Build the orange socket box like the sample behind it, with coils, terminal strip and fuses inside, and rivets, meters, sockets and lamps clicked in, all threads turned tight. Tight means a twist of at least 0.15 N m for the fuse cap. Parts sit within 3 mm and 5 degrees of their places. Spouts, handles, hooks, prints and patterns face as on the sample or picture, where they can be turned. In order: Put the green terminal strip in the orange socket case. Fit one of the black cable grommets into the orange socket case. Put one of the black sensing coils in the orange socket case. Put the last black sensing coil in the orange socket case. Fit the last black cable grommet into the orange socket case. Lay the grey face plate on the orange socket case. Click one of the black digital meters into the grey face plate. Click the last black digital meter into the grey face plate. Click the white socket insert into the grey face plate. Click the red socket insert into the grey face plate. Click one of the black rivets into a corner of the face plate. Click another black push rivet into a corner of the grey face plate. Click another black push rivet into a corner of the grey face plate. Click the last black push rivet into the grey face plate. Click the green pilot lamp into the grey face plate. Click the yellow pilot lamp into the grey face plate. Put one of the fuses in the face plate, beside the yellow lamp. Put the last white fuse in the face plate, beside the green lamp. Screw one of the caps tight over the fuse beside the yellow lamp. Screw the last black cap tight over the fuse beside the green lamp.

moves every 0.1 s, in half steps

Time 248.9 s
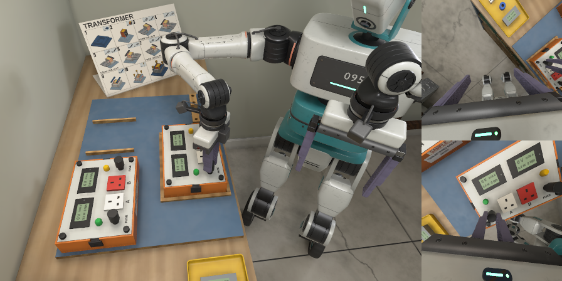C546 R507671387500600500552500586024e477614455 L569624342500600500411500545128e643570339

R500502500500582500510
R500502500500550500500
R500502500500518500500
hold
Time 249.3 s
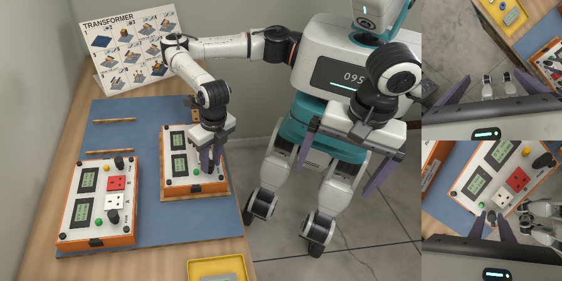C546 R507671387500600500576500565034e477614455 L569624342500600500411500545128e643571339

R500498500500492500500
R500498500500454500500
R500500498500414500500
R500500500500398500500e500496498
